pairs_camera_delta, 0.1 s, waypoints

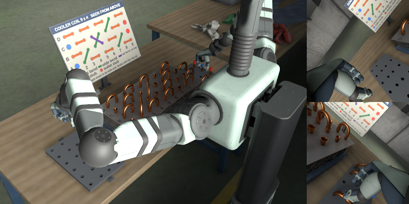R 238 -177 1594, -12 86 49, -78 -39 49, 19, tips 13 3 104, 16 35 97, 4 35 94, -8 28 56. L -300 63 1076, 0 79 62, 74 41 -53, 18, tips 13 -4 104, 16 -35 98, 4 -35 94, -8 -27 57. Base. Camera 1838, 0 -78 -63

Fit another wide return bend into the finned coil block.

R: position x=+16 y=+19 z=+34 rotation rx=+0.4 ry=+2.4 rz=+1.9 grip=+1 thumb thumb_x=+0 thumb_y=+0 thumb_z=+0 index index_x=+0 index_y=+0 index_z=+1 middle middle_x=+0 middle_y=+0 middle_z=+0 ring ring_x=+0 ring_y=+0 ring_z=+1 | L: position x=-1 y=+0 z=+0 rotation rx=+0.5 ry=+0.1 rz=-0.3 grip=+1 thumb thumb_x=+0 thumb_y=+0 thumb_z=+0 index index_x=+0 index_y=+0 index_z=-1 middle middle_x=+0 middle_y=+0 middle_z=+0 ring ring_x=+0 ring_y=+0 ring_z=+0 | base forward=+0 left=+0 turn_left=+0.0
